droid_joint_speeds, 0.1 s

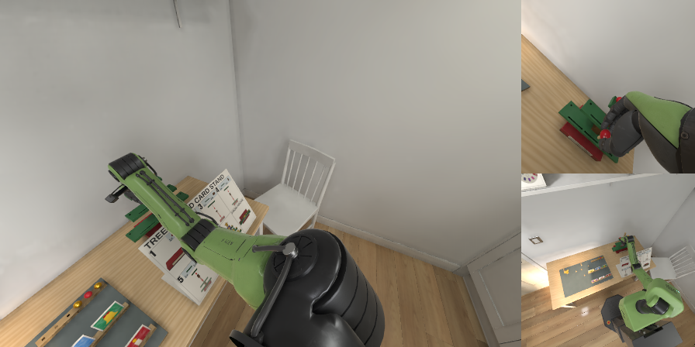R joints 49 7 76 -90 -12, 688 -244 251, -4 -21 -98, 100 7 -6, 14, tips 15 31 124, 24 59 125, 6 60 126, -10 43 56. Torso joints 750. Base. Head -60 39. Camera 92 -75 737, 39 -68 -63, -87 -50 0

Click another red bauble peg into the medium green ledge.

[-0.09, -0.22, -0.04, 0.49, -0.18, 1.00, 0.000, 0.000, 0.000, 0.000, 0.000, 0.000, 0.000, 0.000, 0.000, 0.000, 0.000, 0.000, 0.000, 0.000, 0.000, 0.00, 0.00, 0.00]
